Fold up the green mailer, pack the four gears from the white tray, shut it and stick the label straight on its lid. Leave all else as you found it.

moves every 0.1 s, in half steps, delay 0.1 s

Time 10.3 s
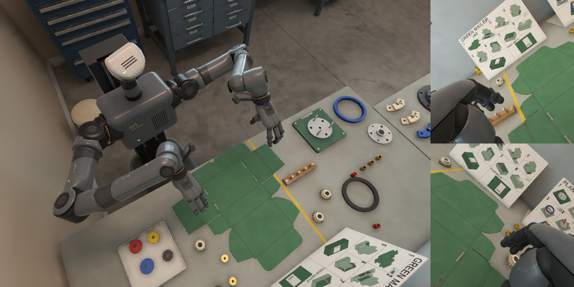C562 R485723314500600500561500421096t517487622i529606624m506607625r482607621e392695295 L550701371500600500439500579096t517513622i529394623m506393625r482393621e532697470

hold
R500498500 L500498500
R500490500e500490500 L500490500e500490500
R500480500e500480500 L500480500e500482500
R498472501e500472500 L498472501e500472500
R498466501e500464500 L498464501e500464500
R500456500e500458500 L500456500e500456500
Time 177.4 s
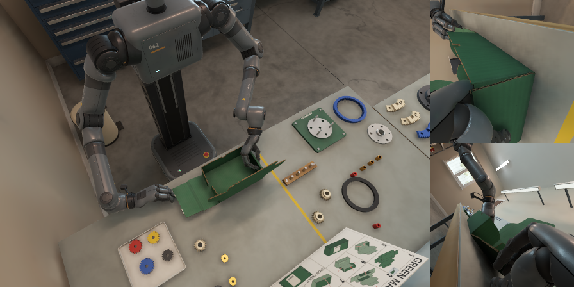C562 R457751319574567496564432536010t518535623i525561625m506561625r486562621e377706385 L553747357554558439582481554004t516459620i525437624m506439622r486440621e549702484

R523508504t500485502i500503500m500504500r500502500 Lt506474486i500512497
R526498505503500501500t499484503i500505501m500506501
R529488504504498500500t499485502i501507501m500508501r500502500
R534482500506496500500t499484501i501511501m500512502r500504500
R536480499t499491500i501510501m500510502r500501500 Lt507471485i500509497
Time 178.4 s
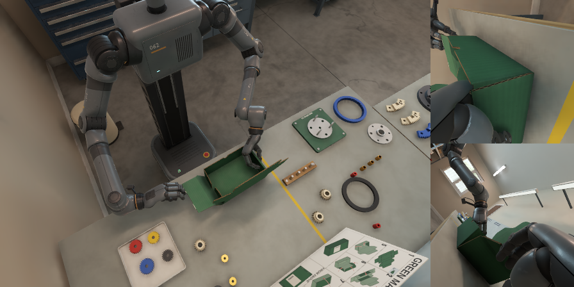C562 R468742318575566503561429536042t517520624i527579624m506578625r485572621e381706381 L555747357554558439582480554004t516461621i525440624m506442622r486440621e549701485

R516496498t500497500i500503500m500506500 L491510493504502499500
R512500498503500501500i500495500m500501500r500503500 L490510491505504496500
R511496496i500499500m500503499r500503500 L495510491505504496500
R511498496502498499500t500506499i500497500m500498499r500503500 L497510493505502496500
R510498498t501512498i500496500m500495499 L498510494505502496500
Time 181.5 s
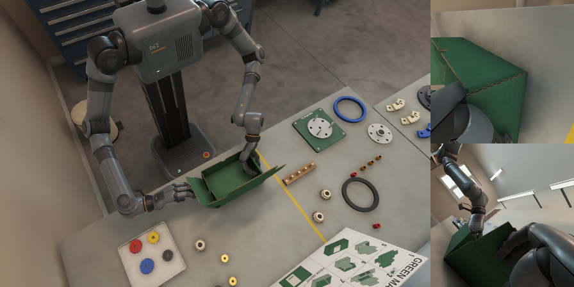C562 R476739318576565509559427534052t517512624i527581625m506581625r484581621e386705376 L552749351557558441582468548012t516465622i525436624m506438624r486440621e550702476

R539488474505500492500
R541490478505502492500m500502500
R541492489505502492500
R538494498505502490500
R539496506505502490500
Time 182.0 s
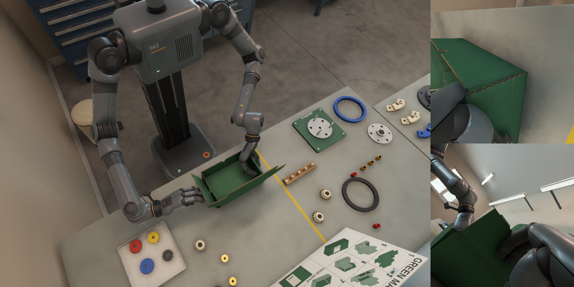C562 R486736313581558511553421530053t517512624i527582625m506582625r484582621e395705371 L552749351557558441582468548012t516466623i525436624m506438624r486440621e550702476

R537498512505504490500
R536500516501506491500m500499500 Lt501499499i500499500
R535502519498506494500
R533504519496506501500e498508516 Lt501499500i500501500
R533504519491506505500e491506514
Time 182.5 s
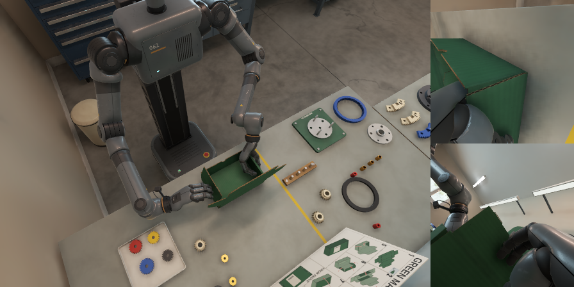C562 R496735317585551509548416528053t517512624i527581625m506582625r484582621e400709374 L552749351557558441582468548013t516466622i525435624m506438624r486440621e550702476

R531506518487506511500
R531506520486508514500i500504501
R531506518482508520500
R528506517477508524500i500503500
R523508515474508527500
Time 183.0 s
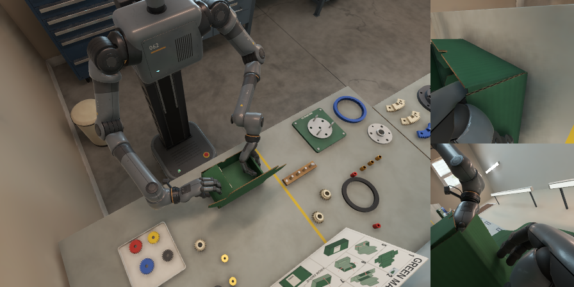C562 R503736322578562496560427534054t517512624i527583625m506582625r484582621e396710378 L552749351557558441582468548013t516466623i525436624m506438624r486440621e550702476

R520512514474508527500
R514518509473508525500
R509522507472508522500i500499500
R504526505472508515500
R499530503474508510500i500498500
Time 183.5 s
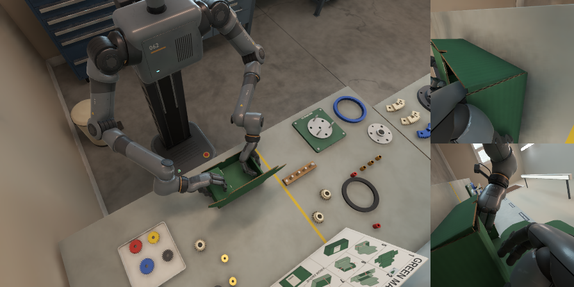C562 R506739324562574473576452544055t516511623i527584625m506582625r484582621e390708378 L552749351557558442582468548013t516466623i525436624m506438624r486440621e550702475

R494534500475508507500
R490534497475508507500i500497500
R487530494473506513500
R486522492471504520500t500502500i500499500m500499500r500498500
R488514492470504522500t500504500i500498500r501494500
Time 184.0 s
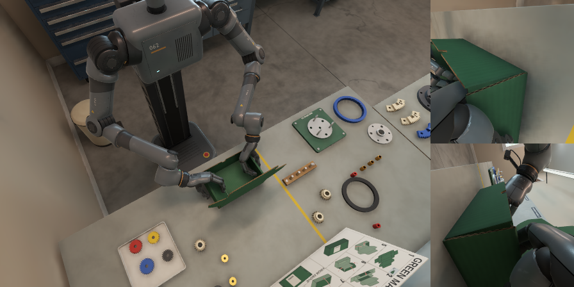C562 R504746323554569452582470549054t517511624i527583625m506582625r484582621e387709383 L552749351557558442582468548013t516466623i525436624m506438624r486440621e549702475

R490510491472504522500t501511499i500494500m500497499
R496506491479502519500t501520497i499488499m500494499
R502504489488500518500t502526494i499484498m500492498r500499500
R506506487486500518500t502524494i499484498m500493499
R509506490480500521500t501514496m500496499
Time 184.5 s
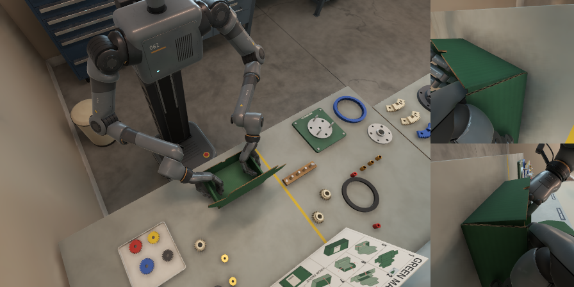C562 R502747321540567438586495551022t518535620i526573624m506575623r485577621e389711385 L552749351557558442582468548013t516466623i525436624m506438624r486440621e549702475

R511506496477498524500t501507498i499489498m500492499r500498500
R511510496473498525500t500501500i499492499m500494500r501492500
R513512495471498526500t500503500r501490500
R512516493474500527500t499503500i500495500
R508514493482500520500t500514496i499491499m500498500
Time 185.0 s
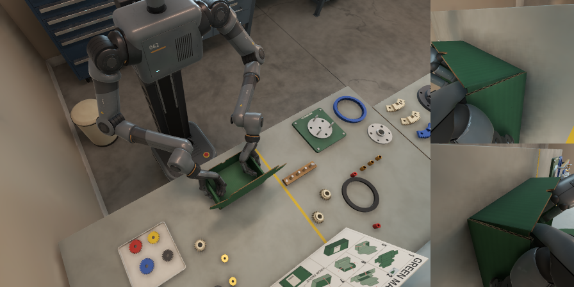C562 R504747320528559424583525550018t519533621i526570624m506567623r486568621e395713386 L552749351557558442581468548013t517466623i525436624m506438624r486440621e549702475

Rt501525489i499483496m500494498
R503514492499504503500t502525489i498480494m500494498 Lm500499500
R502512493507506491500t503526488i498478494m500493498r500498500
R503508497514504480500t504525489m500494499r500496500
R502504499517502476500t505525489r500495500e485500510
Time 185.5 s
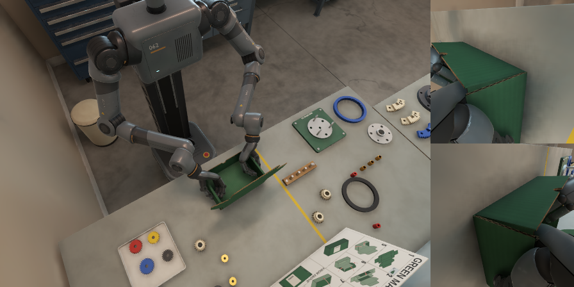C562 R504748319528558423583525549005t517539620i525562623m506560621r486565621e396713386 L552749351557558442581468548014t517467623i525437624m506437624r486440621e549702475

R501504497519502476500t505526488i499485495m500495499r500495500
R501504497520500473500t506526487i499484494m500493498r500496500
R501504497517498476500t506527487i499483494m500491497r500497500
R501504497512498487500t507527487i499485495r500495498
R501504497504498494500r500493498
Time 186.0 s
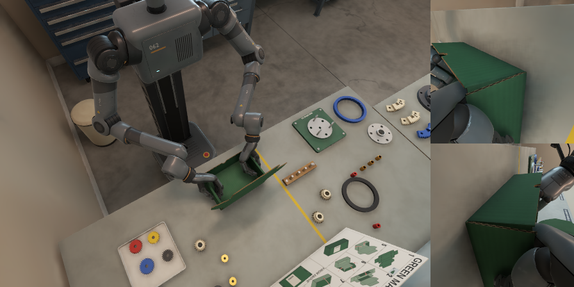C562 R504747319539562432587500550003t515539620i525559623m506560623r486561622e392712386 L552749351558558442581468548014t517467623i525437624m506437624r486440621e549702475

Rt508528486
Rm500491496r500494498
Rr500493497
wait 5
Rt509528486m500490496r500494498
hold
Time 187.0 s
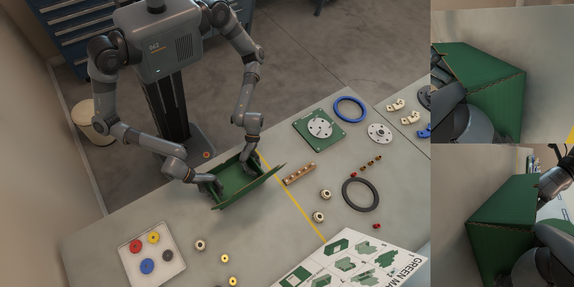C562 R504747319539562432587500550003t516539621i525559623m506560623r486560621e391712385 L552749351557558442581468548014t517467623i525437624m506437624r486440621e549702475

hold
hold
hold
Rt509528486i499487495m500490495
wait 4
Rt510528486m500489494
hold
hold
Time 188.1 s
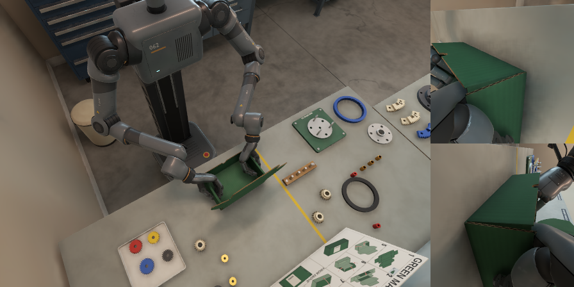C562 R504747319539562432586500550003t517539621i525559624m506559623r486560621e391712385 L552749351557558442581468548014t517467623i525437624m506437624r486440621e549702475

hold
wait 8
Rt510528486i499488495m500488493
hold
hold
hold
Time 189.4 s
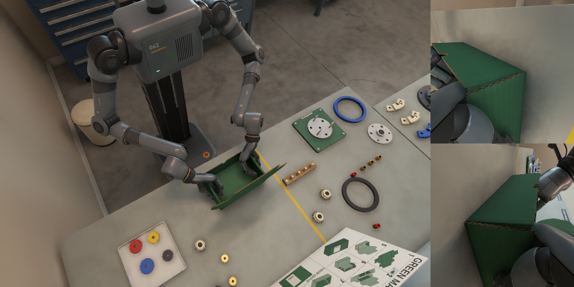C562 R504747319539562432586500550003t517539621i525559624m506559623r486560621e391712385 L552749351557558442581468548014t517467623i525437624m506437624r486440621e549702475

hold
hold
hold
hold
hold
hold
Rt511528486m500488493
hold
hold
hold
hold
hold
Rt510528486i499489496m500487493r500495498
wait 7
R501508497497496503500 L500510500495498504500
R504510499493492509500 L500506500493496509500t501489496i500505498m500503499
R504512499492492514500 L499502498492496512500t503476491i499512496m500506498
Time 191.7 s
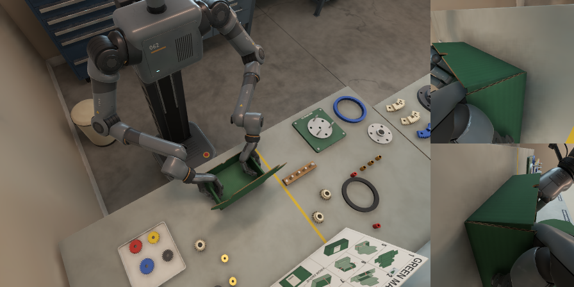C562 R504747319539562432586502551003t519539621i525559624m506559622r486559621e391711384 L552749351557558442581469549014t517467623i525437624m506437624r486440621e549702476

R504514499492492514500t508527486i499489496m500488492r500497499 L500500496492496512500t505466484i499517493m500509496
R504516499495494508500 L498498494492496512500
R504518499 L496496495492498512500t504468484i499515494m500506498r500502500
R504522500499500503500t506528487r500497499 L493500494493500509500i499516494
R504524500 L493504494
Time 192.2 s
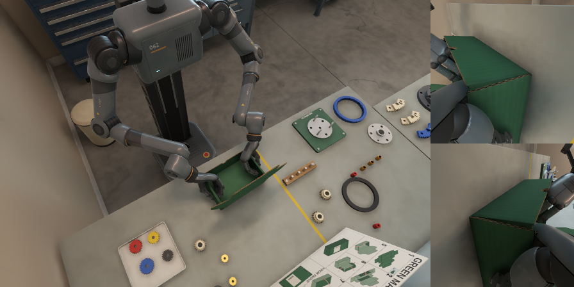C562 R505747319537561430582514555003t521538621i525559624m506557621r487556620e392710381 L553748351554561442581480555004t517463622i525441623m506443621r486440621e548703477

R506526500501498502500t501529485i499484493m500496500 L493508494
R506526500501498504500 L493508492
R506528498500500504500 L493512492
R507530497499500503500 L493514492t506467483
Li499514494
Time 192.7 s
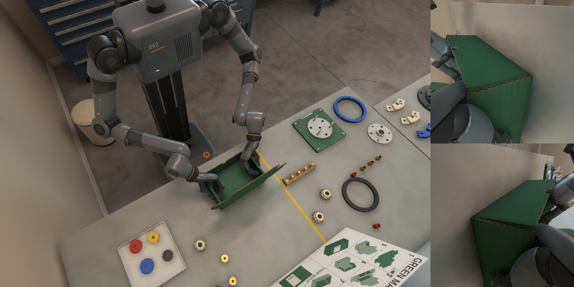C562 R505748319535561429582517555003t519537622i525558623m506556622r487554619e394711381 L553749351554561442581482556004t516464622i525442623m506444622r486442621e547704477

hold
hold
hold
Rt502524489i499489495m500498499r500501500 L493518492t505473488i499510496m500502500
Rt501519492i499492497m500499500r500501501 L493522492t504478491i499507497m500501500
Rt501515494i500494498m500501500 L493526494t503482493i500505498m500499500
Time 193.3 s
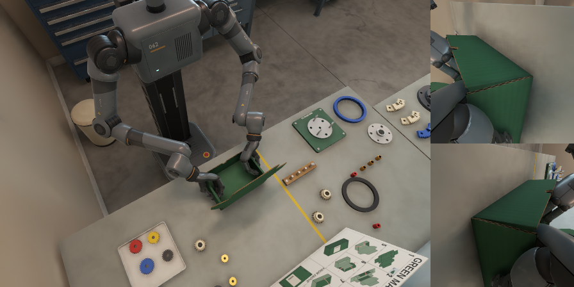C562 R505748319535561428582517555003t518537622i525558623m506556622r487554619e394711382 L553749351554561442581482556004t516464623i524442623m506444622r486442621e547704477

Rt501513496i500496499m500501501r500501501 L493530494t503484494i500504498m500499500
Rt501512497i500497499m500502501r500502500 L495534493t503485495i500503499
Rt501511497i500498499 L496538495t503486496i500501500m500498501
Rt501510497r500501500 L496542495t503487496
R507522495t501510497i500499500 L498544494
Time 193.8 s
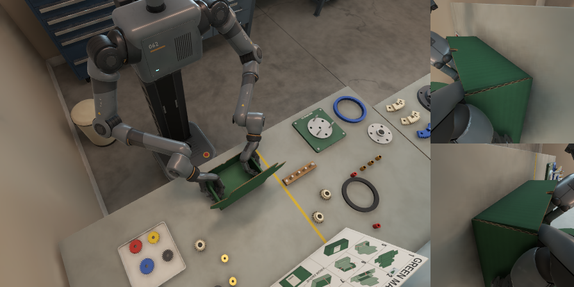C562 R505749320534561429582517555006t517535623i525558623m506558623r487557620e394711381 L552749351553561441581483556007t515467623i524443622m506443622r486442621e547703477

Rt501509497m500501500 L499546496t503487496
L498548494i500499500
L498552494
L500554496
R506520493t502509498i500499500 L500554496t504486496
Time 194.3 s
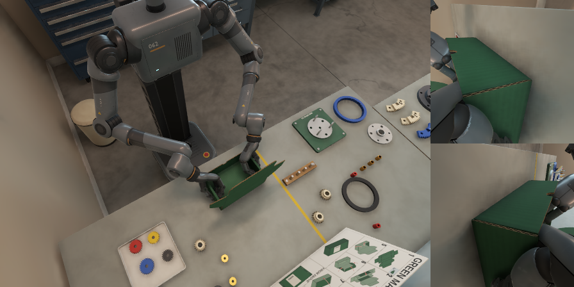C562 R505749320534562429582518555008t516534622i525558623m506559623r487557620e395711381 L552750351552563442582483555010t513469623i524443623m506442623r486442621e548703476

hold
Lt505486496
hold
Lt505486496
R507520495 L502552495t504486496m500499500
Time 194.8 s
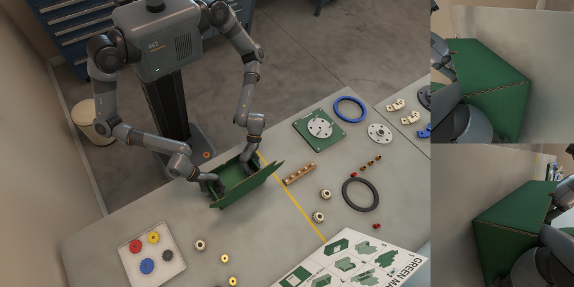C562 R505749320534562429582518555008t516534623i525558623m506559623r487557620e395711381 L551751351551565443583483554011t514470623i524442623m506442623r486442621e549702475

Lt504486496
Lt504486497
hold
L502554495
R506522493 L502558495
R506524493 L502562495
R506526493 L502564495
R506508489503500501500 L506508489503500501500
L506508489500500500500
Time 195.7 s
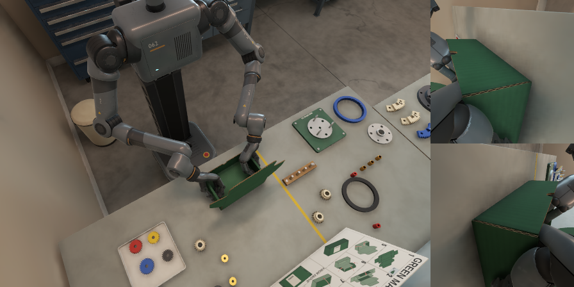C562 R505749320534562429582518554008t516534623i525558623m506559623r487557620e395711381 L551751351550565443583483553012t513470624i524442623m506441623r486442621e550701474

Rt503510497i500497499m500498500
Li500502500m500501500r500501500
L495510504i500501500
R504508505t502510497
R505510502499498498500
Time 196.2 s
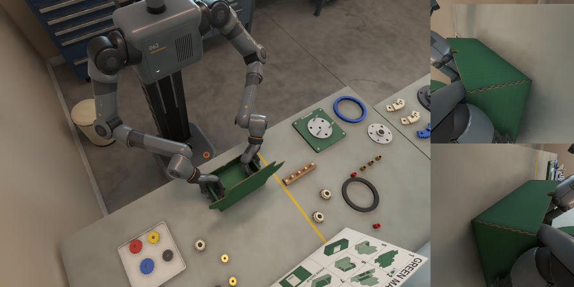C562 R505749318533563429582518554007t517534623i525558624m506557623r487557620e395711381 L552750349549567445583483553008t517466623i525442623m506441623r486443621e551701474

R505514502
R504518505t501510497 L496514501
R503522503
R503526503 L498516501
R503530503 L497518499
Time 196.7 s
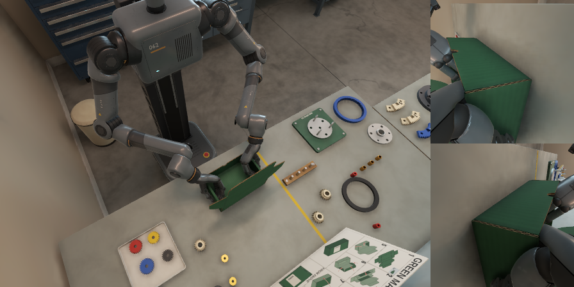C562 R505749318533562429582518554007t516534623i524557623m506557623r487557620e395711381 L552751349550567445583483554008t517466623i525442623m506442623r487443621e551701474

R503534503
R503538501 L497520499
R503540501
R503544501i500499500 L497522499
R502548499 L497524499
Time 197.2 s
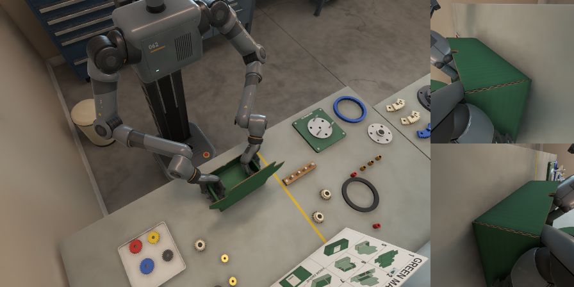C562 R505750318533564430582518555008t515532623i524557623m506557623r487557620e395710380 L552751349550567445583483554008t517466623i525442623m506442623r487443621e551701473

R502552499
R504552499 L499526498t501489497
R502552499
hold
hold
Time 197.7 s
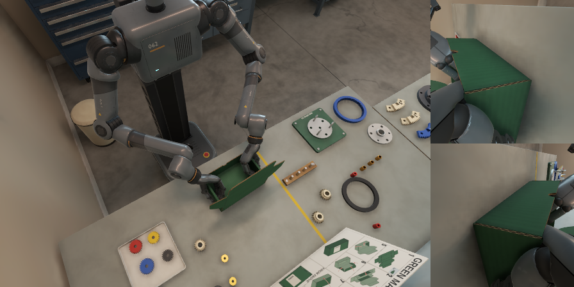C562 R505751319532565431581518555008t515532623i524556623m506557623r487557620e396710379 L552751350550567445583483554008t517467624i525442623m506442623r487443621e551701473

hold
R503554497
R503556497 L500524496
R503560497
R503564497
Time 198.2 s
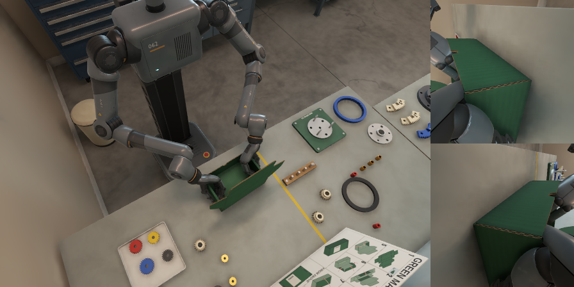C562 R505751319532566432581518556008t515532623i524556623m506557623r487557620e396710378 L552751350550567445583483554008t517467624i525442623m506442623r487443621e551701473

hold
R507508491503500501500 L507508491503500501500
hold
L505508490
R501510502t501511497 Lt502490497
R500510504494500496500i500497499 L494508502496502500500
